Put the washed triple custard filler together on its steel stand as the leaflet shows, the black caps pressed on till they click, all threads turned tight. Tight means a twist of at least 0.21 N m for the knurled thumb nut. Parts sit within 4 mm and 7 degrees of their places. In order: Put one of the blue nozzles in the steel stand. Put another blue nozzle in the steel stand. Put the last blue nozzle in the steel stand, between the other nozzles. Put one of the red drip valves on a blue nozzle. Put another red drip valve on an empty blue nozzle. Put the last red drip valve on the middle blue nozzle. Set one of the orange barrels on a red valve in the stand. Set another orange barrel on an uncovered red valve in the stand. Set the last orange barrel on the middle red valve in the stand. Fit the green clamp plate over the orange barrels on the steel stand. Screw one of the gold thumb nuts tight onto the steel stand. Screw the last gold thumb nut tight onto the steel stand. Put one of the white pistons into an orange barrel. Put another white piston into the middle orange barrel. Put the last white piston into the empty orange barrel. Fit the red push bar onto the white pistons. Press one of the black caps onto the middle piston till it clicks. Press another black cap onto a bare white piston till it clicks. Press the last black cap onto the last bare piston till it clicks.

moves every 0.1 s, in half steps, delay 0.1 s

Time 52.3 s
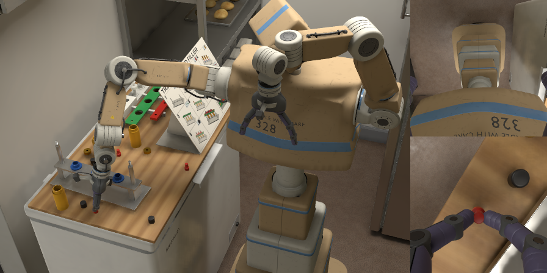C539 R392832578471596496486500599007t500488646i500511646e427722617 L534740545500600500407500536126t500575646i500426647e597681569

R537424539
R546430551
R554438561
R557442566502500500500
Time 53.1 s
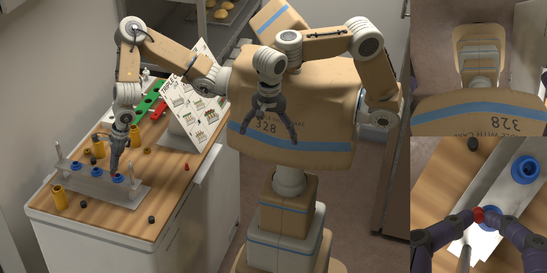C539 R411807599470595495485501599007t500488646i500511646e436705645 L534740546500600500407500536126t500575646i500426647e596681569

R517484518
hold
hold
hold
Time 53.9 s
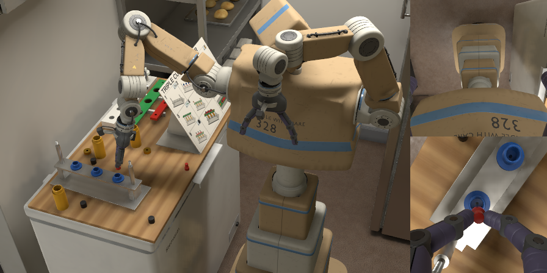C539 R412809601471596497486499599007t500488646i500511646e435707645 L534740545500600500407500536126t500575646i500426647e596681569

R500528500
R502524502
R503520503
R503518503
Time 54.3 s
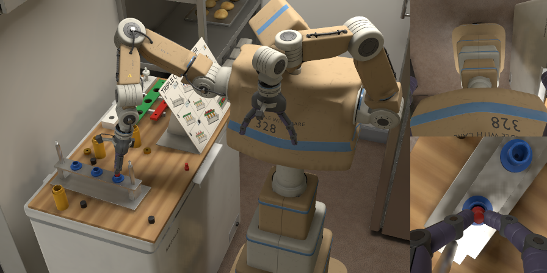C539 R411815601472596497486499599007t500488646i500511646e432711643 L534740545500600500407500536126t500575646i500426647e596681569

R504510501
hold
hold
Rt500508497i500489496
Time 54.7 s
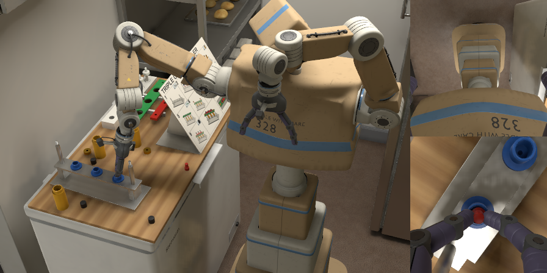C539 R411817601471596497486499599007t500488646i500511646e431712643 L534740545500600500407500536126t500575646i500426647e596681569

Rt500503499i500496499
Rt500499500i500501500
Rt500497500i500503500
Rt500495500i500505500
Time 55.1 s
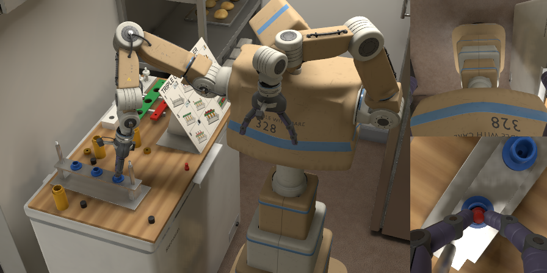C539 R411817601471596497486499599009t500487646i500513647e431712643 L534740545500600500407500536126t500575646i500426647e596681569

hold
hold
Ri500502500
Rt500499500
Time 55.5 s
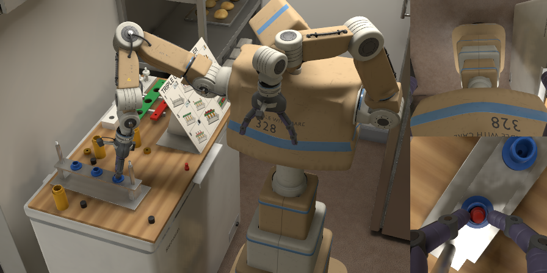C539 R411818601471596497486499599019t500482646i500518647e431712643 L534740545500600500407500536126t500575646i500426647e596681569

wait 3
R502478500t500497500i500503500e509482496
R502458502e520468502
R498448510500504500500t500498500e523468515
R493450523500508502500
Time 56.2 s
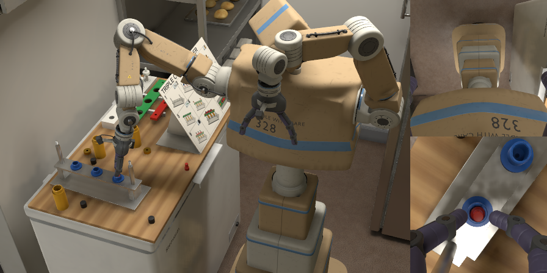C539 R411813601471596497486499599024t500479646i500520647e435707644 L534740545500600500407500536126t500575646i500426647e596681569

R477464548501518504500
R463484576500526508500
R458498591500532510500
R460504600500536510500
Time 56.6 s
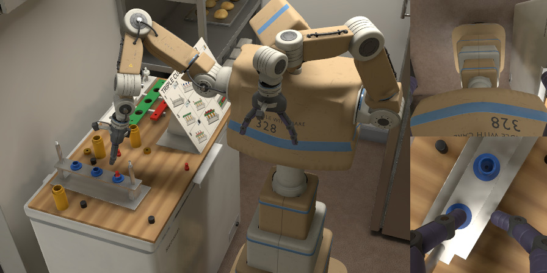C539 R405807613467595501500499600025t500479646i500520647e439705653 L534740545500600500407500536126t500575646i500426647e596681569

R467504603502538511500
R473504605504538511500
R480504604504538511500
R484504605504538511500
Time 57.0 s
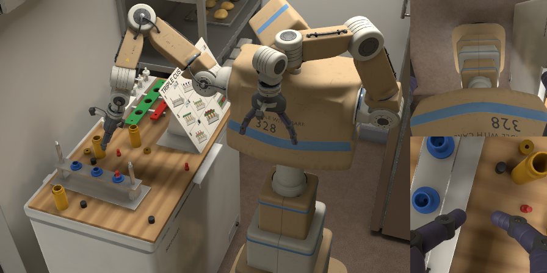C539 R397809634462592511527499596025t500479646i500520647e443705661 L534740545500600500407500536126t500575646i500426647e596681569

R487504606504536511500
R493504599504534509500
R497502579505528507500
R501500553505520505500
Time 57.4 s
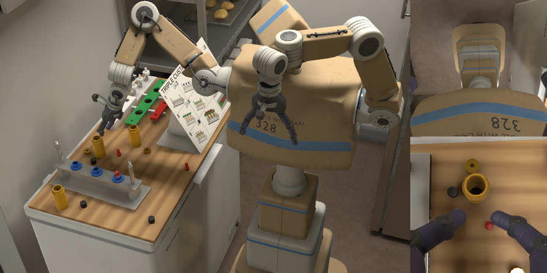C539 R394810656461589523550500586025t500479646i500520647e446705665 L534740546500600500407500536126t500575646i500426647e596681569

R502498527503510503500
R504498511
hold
hold
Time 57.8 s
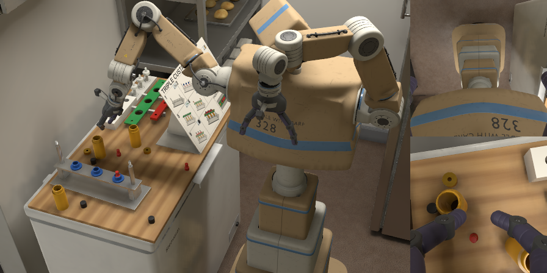C539 R394811661461588527556499583025t500479646i500520647e446705665 L534740545500600500407500536126t500575646i500426647e596681569

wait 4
B503503500
B511511500
R505496497 B521523500
B530532500
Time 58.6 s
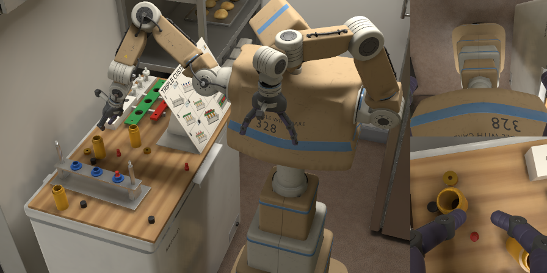C539 R396811658461588527556500583025t500479646i500520647e449704659 L535740543501600500407501536126t500575646i500426647e600680563

B536539500
B539542500
B537539500
B531533499
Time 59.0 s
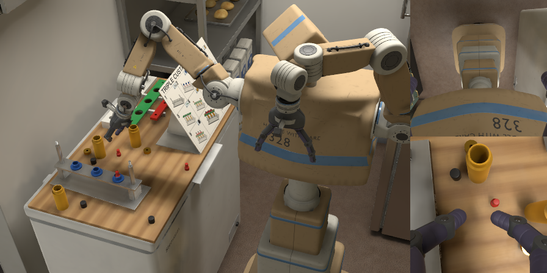C539 R406810636461588527556499583025t500479646i500520647e458705639 L546740521500600500407500536126t500575646i500426647e609681543

B521522500
hold
hold
hold
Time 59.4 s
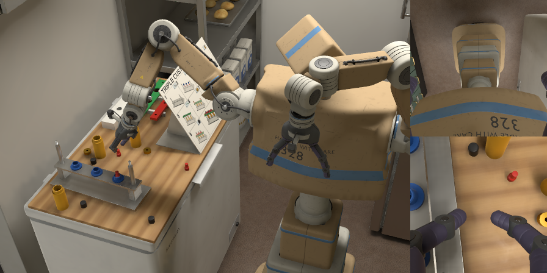C539 R410810627461588527556499583025t500479646i500520647e461705633 L550740512500600500407500536126t500575646i500426647e612681537

hold
hold
hold
hold
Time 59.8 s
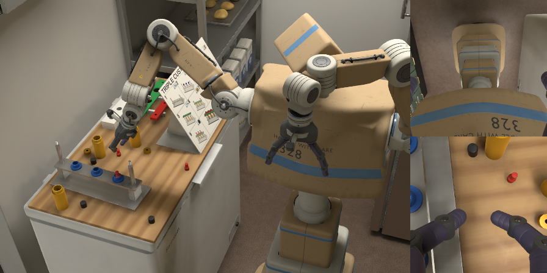C539 R410811627461588527556499583025t500479646i500520647e461705632 L549740512500600500407500536126t500575646i500426647e612681536

hold
hold
hold
hold
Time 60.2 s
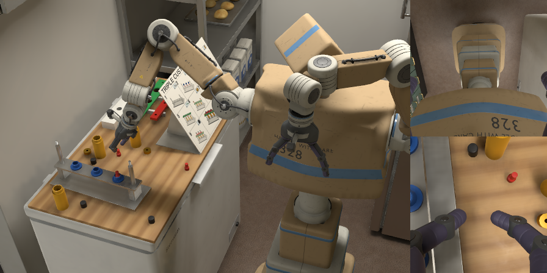C539 R410811628461588527556499583025t500479646i500520647e461705632 L549740513500600500407500536126t500575646i500426647e612681536

R499506516502506502500
R495518534502512502500
R487534559503520505500
R482544576503526507500
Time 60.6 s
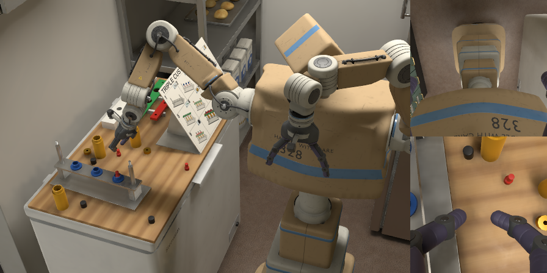C539 R409814632462587530560499580025t500479646i500520647e459708633 L549740513500600500407500536126t500575646i500426647e612681536

R478548583505530507500
R478548581507530508500
R486538565505524507500
R492524545503516505500
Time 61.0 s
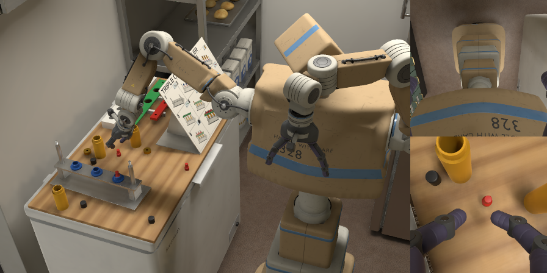C539 R404824649465585541576500565025t500479646i500520647e453717633 L549740513500600500407500536126t500575646i500426647e612681536

R497510524
hold
hold
hold
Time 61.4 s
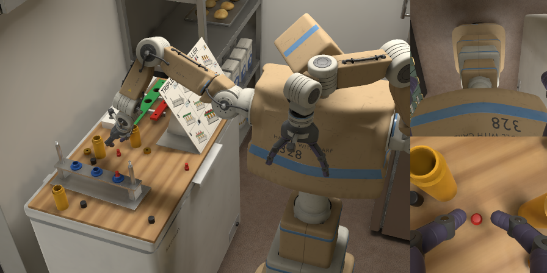C539 R403827653466584543579500562025t500479646i500520647e452719633 L549740513500600500407500536126t500575646i500426647e612681536

R502506502
R502520502
R500530500
R500536500
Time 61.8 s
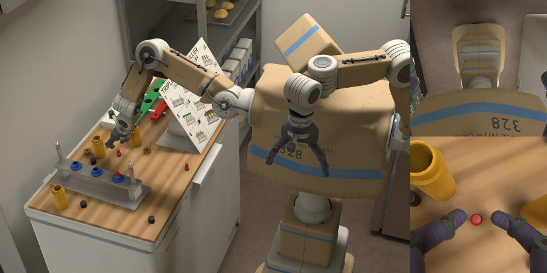C539 R403831653466584543579500562025t500479646i500520647e450722632 L549740513500600500407500536126t500575646i500426647e612681536

R502532502
R504524501
R504510501
hold
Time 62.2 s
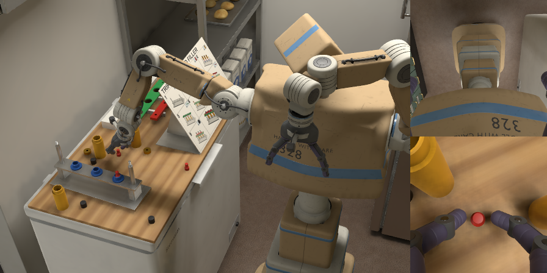C539 R403837654466584543579500562025t500479646i500520647e448727631 L549740513500600500407500536126t500575646i500426647e612681536

hold
hold
Rt500505500i500495500
hold
Rt500505500i500495500
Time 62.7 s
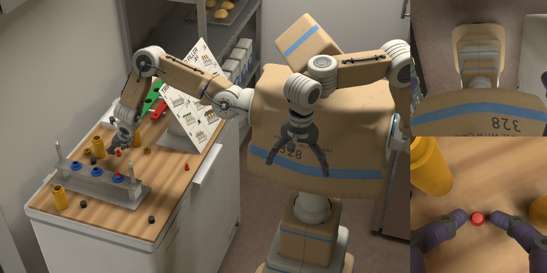C539 R403837654466584543579500562019t500483646i500518647e448727631 L549740513500600500407500536126t500575646i500426647e612681536

Rt500505500i500495500
Rt500505500i500495500
Rt500505500i500495500
Rt500503500i500495500
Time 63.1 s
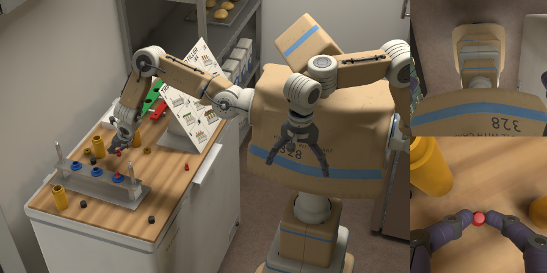C539 R403837654466584543579500562009t500487646i500513647e448727631 L549740513500600500407500536126t500575646i500426647e612681536

Rt500504498i500494497
Rt500508496i500488494
Rt500511494i500484492
hold
